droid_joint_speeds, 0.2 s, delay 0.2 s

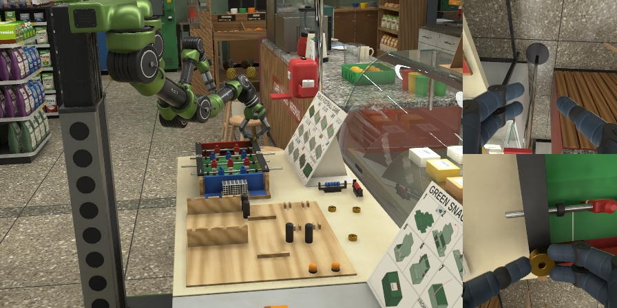R joints -57 51 48 -31 -79 -123, 495 336 892, -6 0 -100, -100 0 6, 15, tips 0 -16 129, 12 16 130, -12 16 130. L joints 64 27 120 0 -103 -150, 347 668 1048, 34 -3 -94, 6 100 -1, 35, tips 0 27 145, 12 -26 147, -12 -26 146. Torso joints 567. Base. Camera 251 -1919 1559, 6 95 -31, 100 -8 -4

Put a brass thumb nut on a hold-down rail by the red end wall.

[0.00, 0.00, 0.00, 0.00, 0.00, 0.00, 0.90, 0.000, -0.021, 0.006, 0.000, 0.026, 0.014, 0.000, 0.022, 0.011, 0.00, 0.00, 0.00, 0.00, 0.00, 0.00, 0.72, 0.000, 0.000, 0.000, 0.000, 0.000, 0.000, 0.000, 0.000, 0.000, 0.000, 0.000, 0.000, 0.00]
